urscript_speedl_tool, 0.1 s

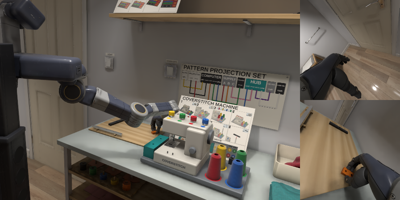R 71 554 1341, -5 99 9, -48 -11 87, 17, tips 15 31 124, 23 64 125, 6 64 125, -9 40 60, -21 39 55. L -793 328 1343, 0 100 0, 50 0 -87, 96, tips 15 12 123, 21 -106 124, 4 -106 125, -13 -107 122, -28 -104 102. Base. Camera 579, 2 25 97, 100 -6 0

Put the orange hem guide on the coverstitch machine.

speedl(in_tool([-0.002, 0.008, -0.017, 0.00, 0.00, 0.00]), a=5) # right
rq_move(248) # right
set_thumb([0.000, 0.000, 0.000]) # right
set_index([0.000, 0.000, 0.000]) # right
set_middle([0.000, 0.000, 0.000]) # right
set_ring([0.000, 0.009, -0.013]) # right
set_little([-0.004, 0.012, -0.011]) # right
speedl(in_tool([0.000, 0.000, 0.000, 0.00, 0.00, 0.00]), a=5) # left
rq_move(0) # left
set_thumb([0.000, 0.000, 0.000]) # left
set_index([0.000, 0.000, 0.000]) # left
set_middle([0.000, 0.000, 0.000]) # left
set_ring([0.000, 0.000, 0.000]) # left
set_little([0.000, 0.000, 0.000]) # left
set_base([0.000, 0.000, 0.00])
